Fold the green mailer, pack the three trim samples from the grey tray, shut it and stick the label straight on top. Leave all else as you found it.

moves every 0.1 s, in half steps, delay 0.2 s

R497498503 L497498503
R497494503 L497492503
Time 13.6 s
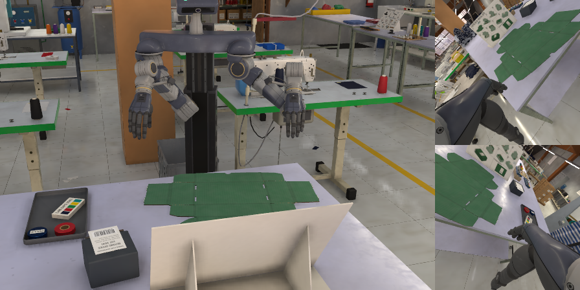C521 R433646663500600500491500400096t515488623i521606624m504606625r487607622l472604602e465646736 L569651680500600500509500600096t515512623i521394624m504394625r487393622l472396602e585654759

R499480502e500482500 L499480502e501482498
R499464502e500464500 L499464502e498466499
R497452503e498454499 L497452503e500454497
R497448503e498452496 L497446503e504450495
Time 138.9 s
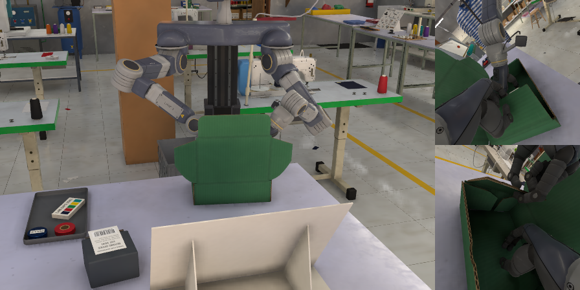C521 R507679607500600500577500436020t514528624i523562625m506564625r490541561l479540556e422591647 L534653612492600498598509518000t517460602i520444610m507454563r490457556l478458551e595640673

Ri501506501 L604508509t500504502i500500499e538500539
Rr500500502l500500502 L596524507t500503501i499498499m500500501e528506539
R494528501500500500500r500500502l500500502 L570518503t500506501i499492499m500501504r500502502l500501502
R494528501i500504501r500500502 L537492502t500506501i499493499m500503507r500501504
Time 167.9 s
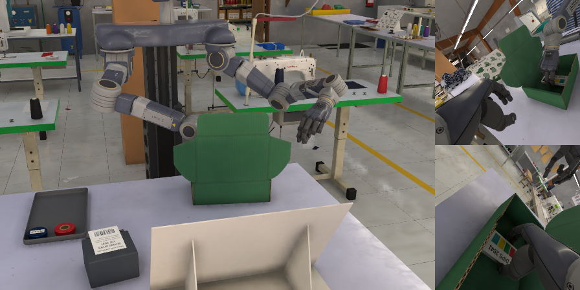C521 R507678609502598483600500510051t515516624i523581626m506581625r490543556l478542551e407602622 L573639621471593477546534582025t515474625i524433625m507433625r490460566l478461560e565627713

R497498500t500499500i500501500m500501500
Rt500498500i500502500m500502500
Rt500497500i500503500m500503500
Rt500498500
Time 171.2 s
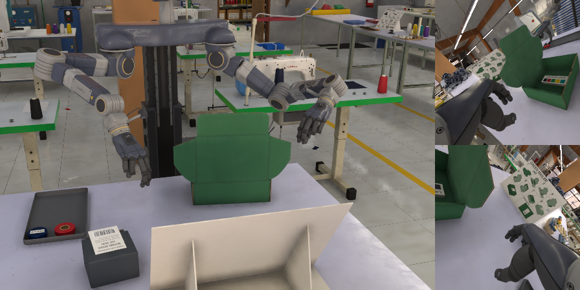C521 R433654566498600496560498420071t515504625i524590625m507590625r490540566l479539560e360580637 L573639620471593477546534582025t515474625i524433625m507433625r490460566l478461560e565627713

R383522465501520498500e464526527
R378524469501520498500e465534526
R378524469501520498500e470536527
R378522469501520498500e476534522
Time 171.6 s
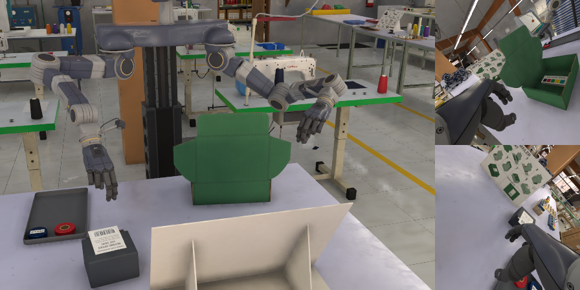C521 R407659557499600498547498412071t515504625i524590625m507590625r490540566l479539560e352586642 L573639621472593477546534582025t515474625i524433625m507433625r490460566l478461560e565627713

R379522470503518500500e484536516
R378518469500518500500e490536512
R378524471501520498500e497540503
R387520474503518500500
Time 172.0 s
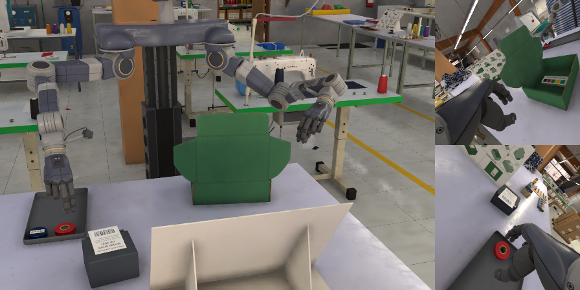C521 R384664551500600499535499406071t515504625i524590625m507590625r490540566l479539560e348593647 L572639621471593477546534582025t515474625i524433625m507433625r490460566l478461560e565627713

R430512484500512500500
hold
R500498503499500502500
hold
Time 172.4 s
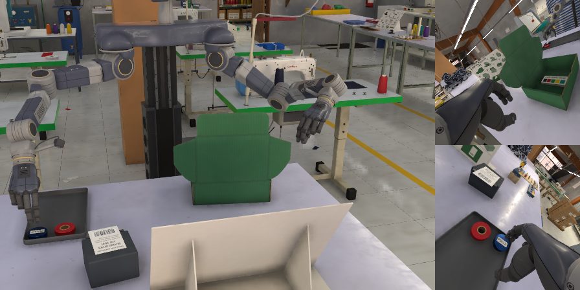C521 R368667547501600500526500404071t515504625i524590625m507590625r490540566l479539560e348599647 L572639620472593477546534582025t515474625i524433625m507433625r490460566l478461560e565627713

hold
hold
hold
R502496501
hold
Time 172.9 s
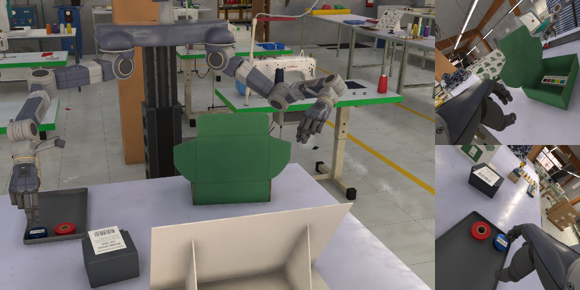C521 R368667547500600500527500404071t515504625i524590625m507590625r490540566l479539560e348598647 L572639620472593477546534582025t515474625i524433625m507433625r490460566l478461560e565627713

hold
hold
R501524493
R502546486
R503542490
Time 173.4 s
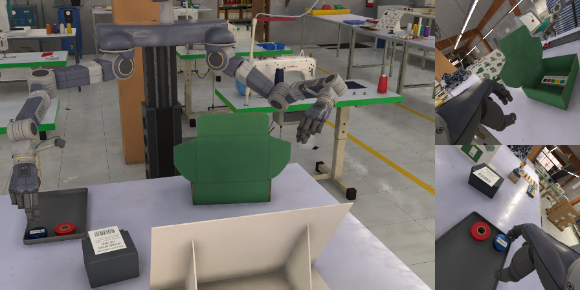C521 R368667547500600500527500404071t515504625i524590625m507590625r490540566l479539560e349600646 L572639621472593477546534582025t515474625i524433625m507433625r490460566l478461560e565627713

R501522498
R499506507
R497504516
R498504524
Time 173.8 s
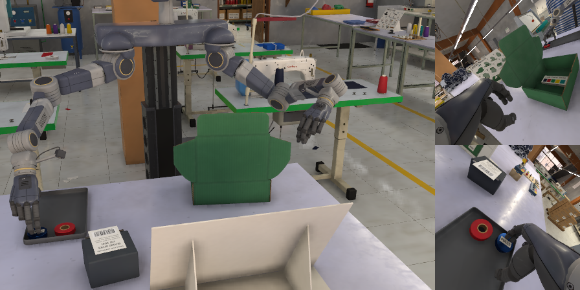C521 R369674545500600500527499404071t515504625i524590625m507590625r490540566l479539560e351604645 L573639620472593477546534582025t515474625i524433625m507433625r490460566l478461560e565627713

R499504530e483488517
R499502533
R499500533m499497500
R499492523
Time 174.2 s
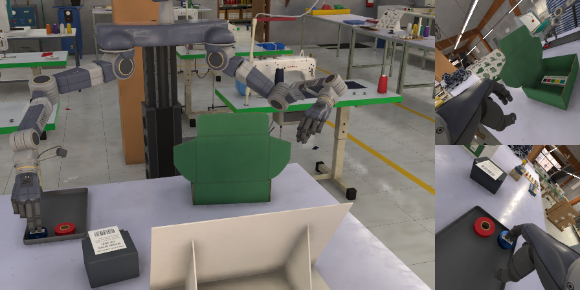C521 R368675549500600499527499404072t515504625i524590625m507592625r490540566l479539560e347602649 L573639621471593477546534582025t515474625i524433625m507433625r490460566l478461560e565627713

R501484508502500501500m500497500
R507482488500500510500m500499500
R515486473496500517500m500501500
R518486466495500522500m500501500
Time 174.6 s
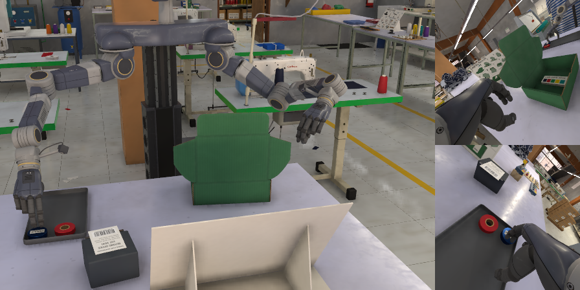C521 R368673552499600500527500404070t515504625i524590625m506589625r490540566l479539560e346599649 L572639621472593477546534582025t515474625i524433625m507433625r490460566l478461560e565627713

R517488467493500520500
R510492482494500513500e522482474
R503496497e510490488
hold
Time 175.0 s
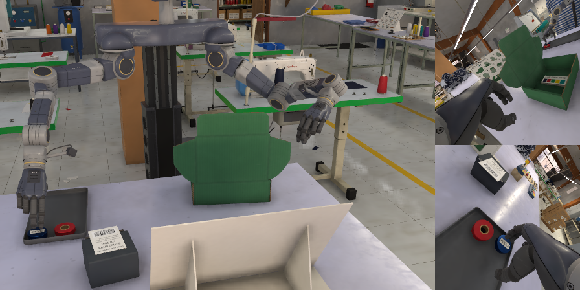C521 R371671544485599496527500404071t515504625i524590625m506590625r490540566l479539560e351594643 L573639620472593477546534582025t515474625i524433625m507433625r490460566l478461560e565627713

hold
hold
hold
R493504505503500490500
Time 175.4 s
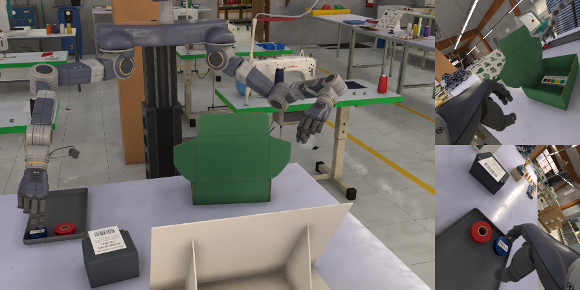C521 R371670544484599495527500404071t515504625i524590625m506590625r490540566l479539560e352594643 L572639621472593477546534582025t515474625i524433625m507433625r490460566l478461560e565627713

R486510507505500481500
R481514507505500478500
R484514507505500478500
R491516505
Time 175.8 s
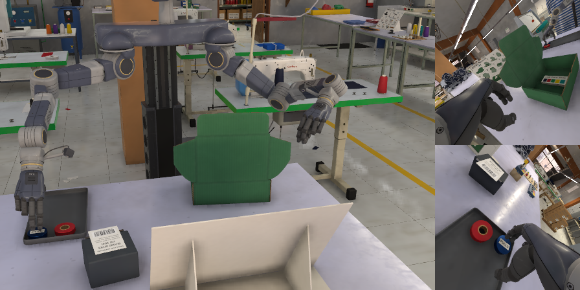C521 R369673545497600499527500404071t515504625i524590625m506590625r490540566l479539560e351600644 L572639621472593477546534582025t515474625i524433625m507433625r490460566l478461560e565627713

R497516503
R502508501500500500500
hold
hold
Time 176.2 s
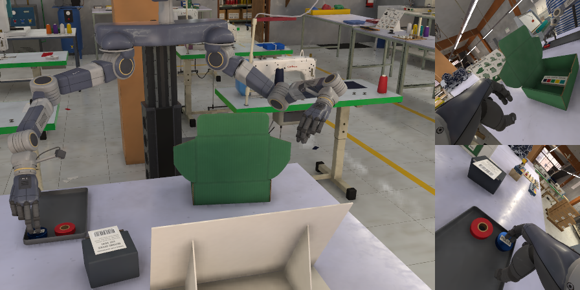C521 R368675545500600499527499404070t515504625i524590625m506589625r490540566l479539560e351604645 L573639621471593477546534582025t515474625i524433625m507433625r490460566l478461560e565627713

Rm501501501
Ri499500500m501502501
R501506508
R500508516
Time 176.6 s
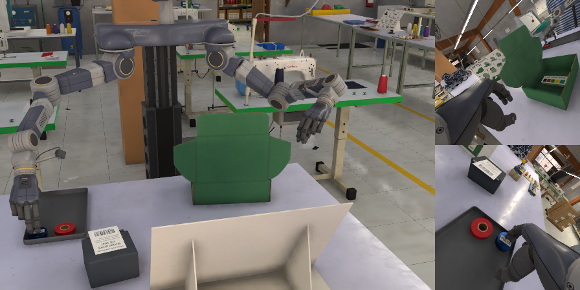C521 R368675545500600499527499404070t515504625i524590625m506589625r490540566l479539560e351604645 L572639621471593477546534582025t515474625i524433625m507433625r490460566l478461560e565627713

R501508521m500502501
R502506525i501500500
R502506525m500497501
R501508524e492490506
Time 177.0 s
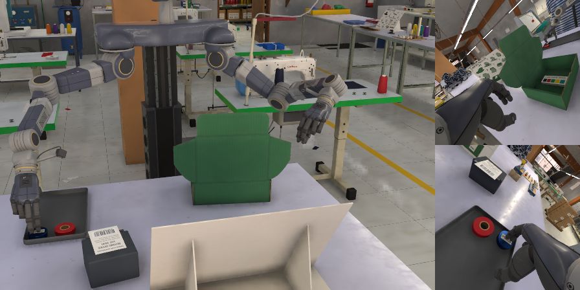C521 R368675548500600498527498404073t515504625i523590625m506594625r490540566l479539560e348603648 L573639621471593477546534582025t515474625i524433625m507433625r490460566l478461560e565627713

R498508524m501494501
R498508524m501493501
R499508517m501492501
Rm500492501
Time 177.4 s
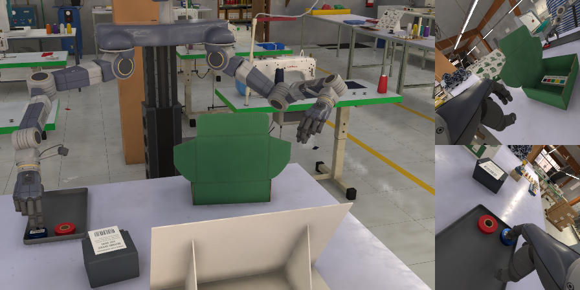C521 R368675552500600498527498404073t515504625i524590625m507594625r490540566l479539560e345601651 L573639621471593477546534582025t515474625i524433625m507433625r490460566l478461560e565627713

hold
Rm499494500
hold
R499508507
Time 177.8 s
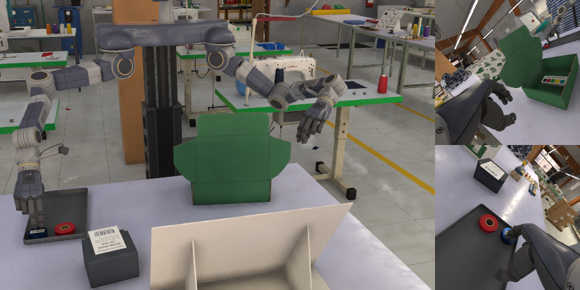C521 R368674552500600498527498404070t515504625i524590625m507589626r490540566l479539560e345601651 L573639621471593477546534582025t515474625i524433625m507433625r490460566l478461560e565627713

hold
R499500507m500498501
R500490503m500499501
R505488465
R514490423m500502500
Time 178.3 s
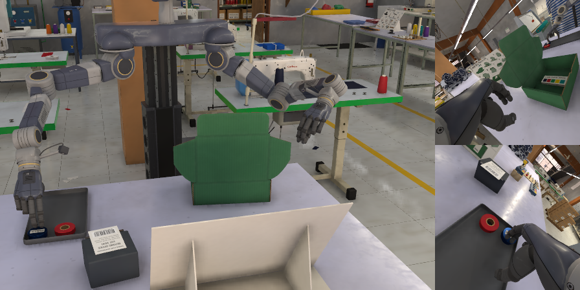C521 R368674552500600499527499404069t515504625i524590625m506586626r490540566l479539560e345601651 L572639621472593477546534582025t515474625i524433625m507433625r490460566l478461560e565627713

R519500430m500503499
R513506466m500503499
R502506491
R499506502
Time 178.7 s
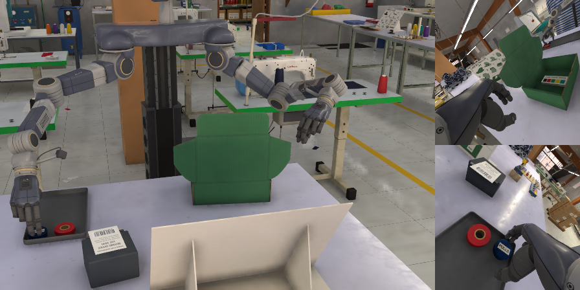C521 R371674539500600501527500404070t515504625i524590625m506589625r490540566l479539560e356604640 L573639620472593478546534582025t515474625i524433625m507433625r490460566l478461560e565627713

R496504507
R500502510
R500502513
R500500518e487492510
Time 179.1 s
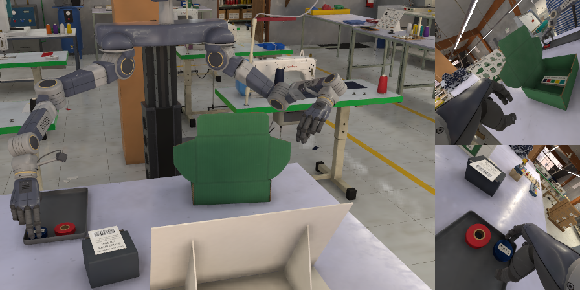C521 R371675540500600500527500404071t515504625i524590625m506590625r490540566l479539560e356605640 L572639621472593477546534582025t515474625i524433625m507433625r490460566l478461560e565627713

R498500522e485490511
R498498522
R499500523
R498502522
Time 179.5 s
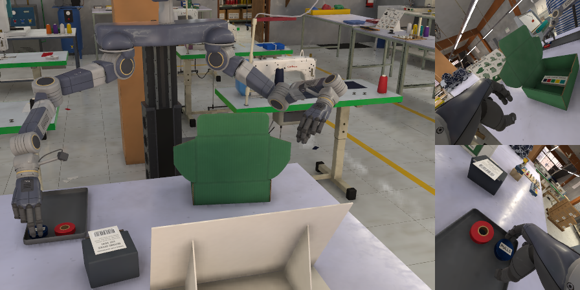C521 R370676544500600500527500404071t515504625i524590625m506590625r490540566l479539560e352604643 L572639621472593477546534582025t515474625i524433625m507433625r490460566l478461560e565627713

R500500516
hold
R500498503
hold
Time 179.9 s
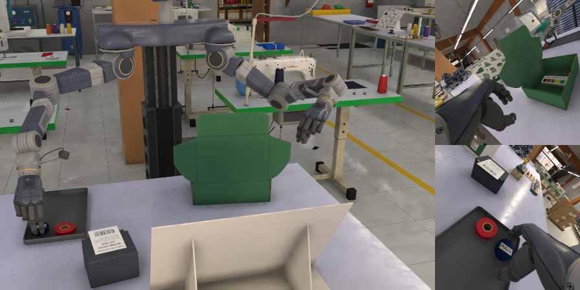C521 R370676547500600500527500404071t515504625i524590625m506590625r490540566l479539560e350603646 L572639621471593477546534582025t515474625i524433625m507433625r490460566l478461560e565627713

Rt500502500i500497500m500497500
R504504495498500512500i500498500m500498500
R507512488494500526500t500501500
R508508491492500522500t500504500i500496500m500496500
hold
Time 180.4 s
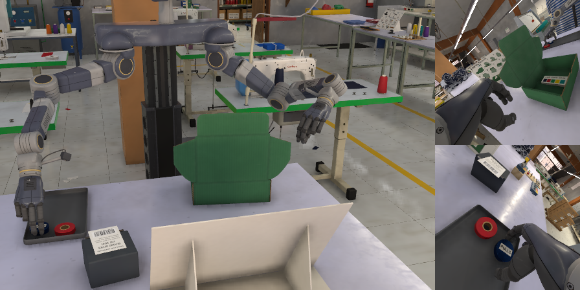C521 R370677545491600498527501404067t515506625i524588625m506588625r490540566l479539560e352601643 L572639621472593477546534582025t515474625i524433625m507433625r490460566l478461560e565627713

R500498503t501500500i500499500m501500500
R499498502500500500500t500504500i499498500m500498500r500500499l500500499
Rt500501500i500499500m500499500r500501500l500499500
Rt500503500i500498500m500498500r500501500
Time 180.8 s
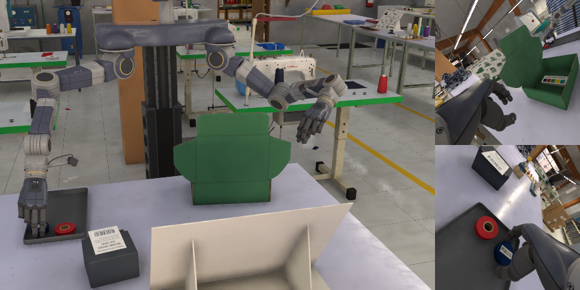C521 R371678544487599496527500404062t515508625i524585625m507585625r490540566l479540559e352600643 L572639621472593477546534582025t515474625i524433625m507433625r490460566l478461560e565627713

Rt500500499i500499500r500500501
Rt500502500i500498500m500498500
Rt500503500
Rt500502500
Rt500504500i500498500m500498500r500500499
Rt500501500
Rt500502500m500499500
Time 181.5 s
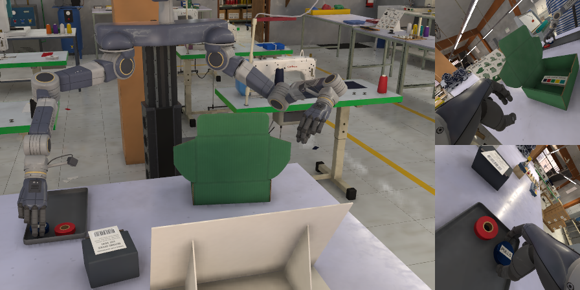C521 R371678544487599496527500404054t515513624i524582625m506582625r490540566l479539560e352600643 L572639621472593477546534582025t515474625i524433625m507433625r490460566l478461560e565627713

Rt500507500i500496500m500497500r500500499l500501499
Rt501513499i499494500m500494499r500500497l501500497
Rt501514498i499493499m500493499l501500497
Rt501515498i499491499m500492499r500500497l501500497
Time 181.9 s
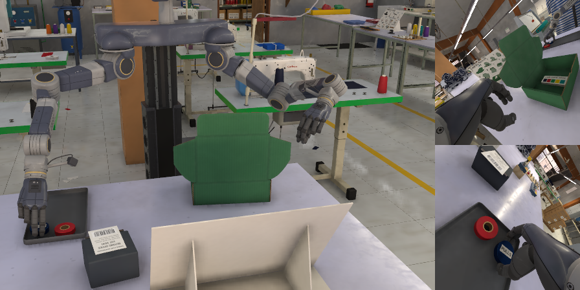C521 R371678544487599496527500404049t515516625i524580626m506580625r490540564l479539558e352600643 L572639621472593477546534582025t515474625i524433625m507433625r490460566l478461560e565627713

R500496503r500500497l501500497
R500470503r500500497e498476499
R502434504r500500497l500500498
R518422510500496500500
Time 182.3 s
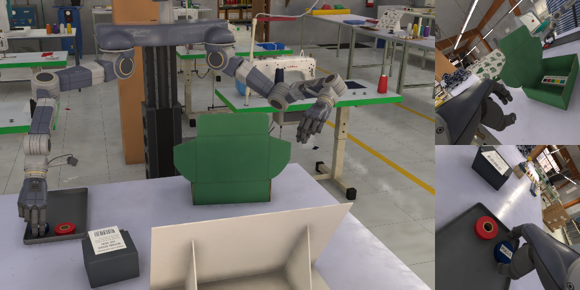C521 R371674544487599496527500404048t515516625i524579625m506579625r491540560l480539554e352598643 L572639620472593478546534582025t515474625i524433625m507433625r490460566l478461560e565627713

R543434517500492500500r500501497l500501498
R575452526500486500500e504458495
R607468534500480500500e510464491
R623478540500476500500r499501499l500501499e517468486
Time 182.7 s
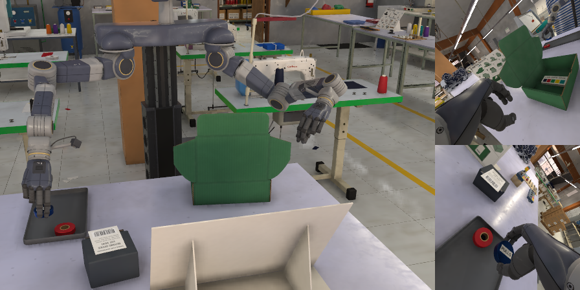C521 R380662547487599495532500405048t515516625i524579625m506579625r491541557l479540552e350588644 L572639621472593477546534582025t515474625i524433625m507433625r490460566l478461560e565627713

R625482541500476500500e523470482
R625480541500476500500e532474474
R625480541500476500500r500502499l500501499e533484473
R623480543501476498500e537488471
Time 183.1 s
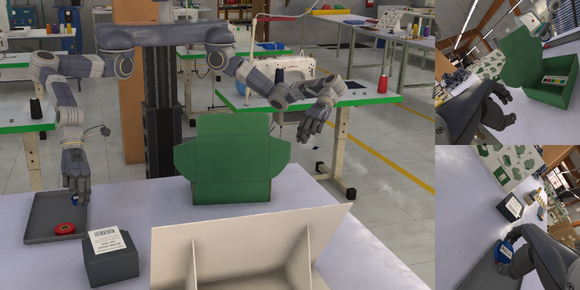C521 R407657556488599493549500413048t515516625i524579625m506579625r490541557l479541551e355580641 L573639620471593477546534582025t515474625i524433625m507433625r490460566l478461560e565627713

R620480543501476498500e544484469
R606480551500474500500e534486478
R588478563500472500500e520488488
R561476580501464498500e486512507
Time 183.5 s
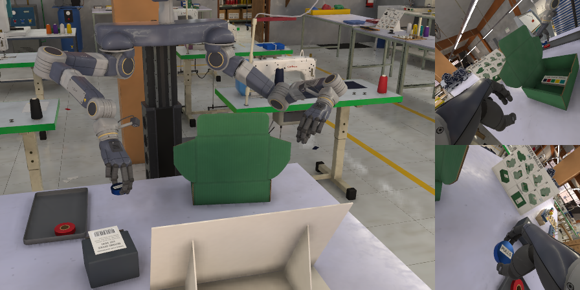C521 R435653567489599491567500425048t515516625i524579625m506579625r490543556l478542551e362577636 L573639620471593478546534582025t515474625i524433625m507433625r490460566l478461560e565627713

R533472595500452500500e464524522
R515474604500446500500e453524531
R514476605501446498500e460518529
R533484595501454498500e483514512
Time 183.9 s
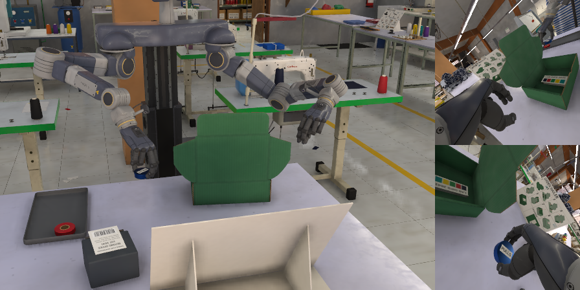C521 R443648585492599488586500449048t515516625i524579625m506579625r490543556l478542551e356579640 L573639621471593477546534582025t515474625i524433625m507433625r490460566l478461560e565627713

R557494579501462498500e513508487
R588502560501470498500e546508460
R608508545500476500500e573508444
R620510540500476500500e592506439
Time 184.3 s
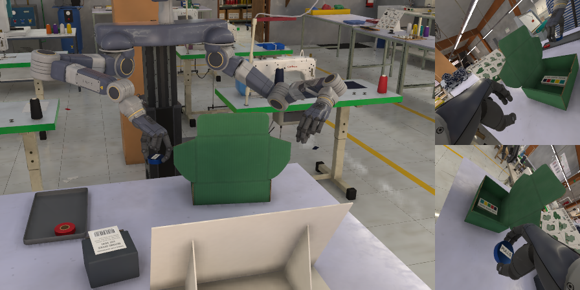C521 R458646603498599486598499479048t515516625i524579625m506579625r490543556l478542551e358580638 L572639621471593477546534582025t515474625i524433625m507433625r490460566l478461560e565627713

R624512538500476500500e605514442
R623512537500478500500e612520450
R623512537501478498500e613520461
R623510537500478497500e615526471
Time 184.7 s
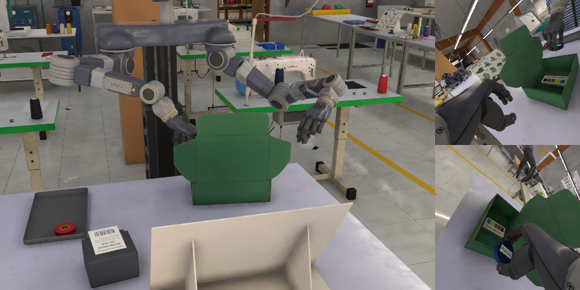C521 R482649610499599486600501494048t515516625i524579625m506579625r490543556l478542551e381582625 L573639620471593477546534582025t515474625i524433625m507433625r490460566l478461560e565627713

R621510536498478499500e616528482
R580506525498484499500
R529502511
hold
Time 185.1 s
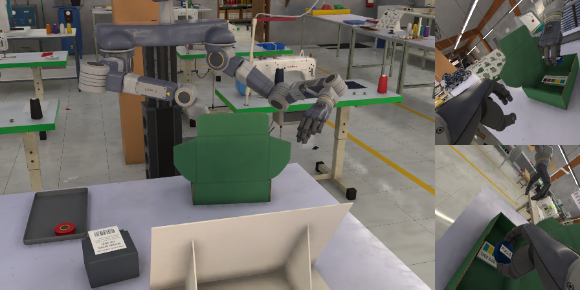C521 R507652617501599486600501510048t515516625i524579625m506579625r490543556l478542551e403587621 L573640621471593478546534582025t515474625i524433625m507433625r490460566l478461560e565628713

hold
hold
hold
hold
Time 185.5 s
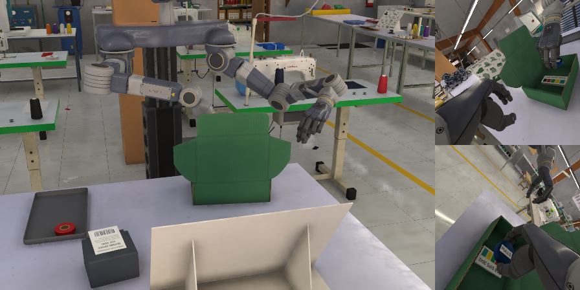C521 R507652617502599486600500510048t515516625i524579625m506579625r490543556l478542551e403587621 L572639621472593477546534582025t515474625i524433625m507433625r490460566l478461560e565628713

R496500502
hold
R494498501
Rt500515497i500492499
